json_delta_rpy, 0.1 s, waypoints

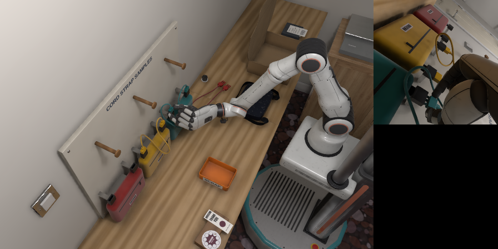R 684 314 231, 99 14 0, -14 99 2, 11, tips 20 46 176, 21 92 178, 10 64 89, -14 61 80, -31 59 72. Camera 113 1022 1368, 34 -48 -81, -82 -57 0

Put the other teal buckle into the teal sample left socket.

{"arm": {"position": {"x": 0.1, "y": 0.8, "z": 4.0}, "rotation": {"roll": 0.2, "pitch": 0.0, "yaw": -0.1}, "thumb": {"thumb_x": -0.1, "thumb_y": -1.4, "thumb_z": -0.1}, "index": {"index_x": 0.0, "index_y": -0.1, "index_z": -0.1}, "middle": {"middle_x": -0.1, "middle_y": 0.0, "middle_z": -0.1}, "ring": {"ring_x": -0.8, "ring_y": 0.3, "ring_z": 0.0}, "little": {"little_x": 0.1, "little_y": 0.2, "little_z": -0.1}}}
